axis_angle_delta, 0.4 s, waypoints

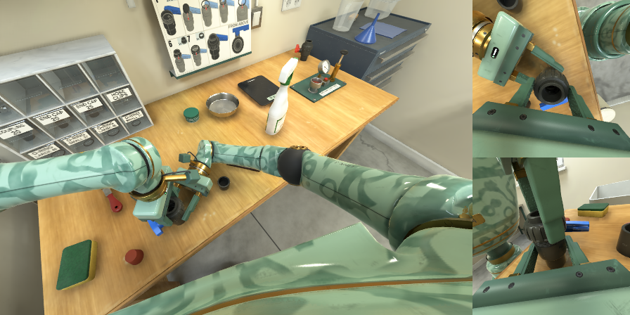R 332 94 44, -76 63 -15, 64 77 -1, 53. L 328 97 89, 0 0 -100, -95 30 0, 64. Base. Head -17 54. Camera 130 -21 532, 56 -17 -81, -30 -96 0

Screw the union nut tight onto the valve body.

right position: -0.1 0.0 0.0; rotation: 0.25 -0.81 0.53 0.3; gripper: 4.0
left position: 0.0 0.0 0.0; rotation: -0.01 -0.01 -1.00 52.5; gripper: 6.2
